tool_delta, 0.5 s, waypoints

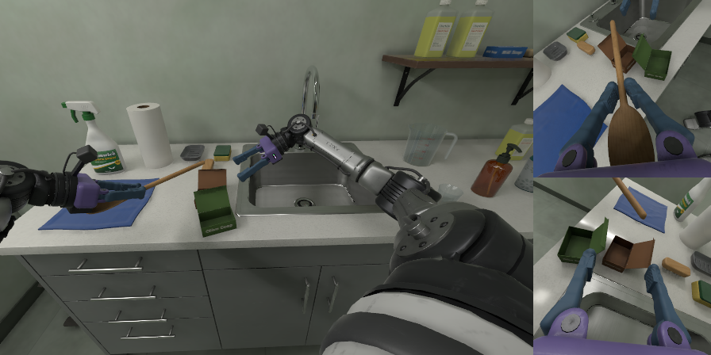R -78 342 587, -85 49 -20, -25 -5 97, 78. L -309 318 435, 58 50 65, 76 -5 -64, 9. Camera 1369, 0 54 84, 100 0 0

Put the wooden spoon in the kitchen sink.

R587524548524473481482 L501497497498501507491
